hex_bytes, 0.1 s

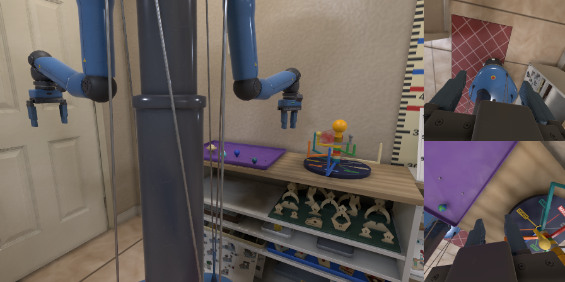R 355 164 1077, 1 100 0, 96 -1 29, 36. L -625 113 896, -3 100 2, 52 0 85, 94. Base. Camera 339, 0 21 98, 100 1 0

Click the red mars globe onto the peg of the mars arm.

8FE6E483D8008008009D3800800800800800800000800800800
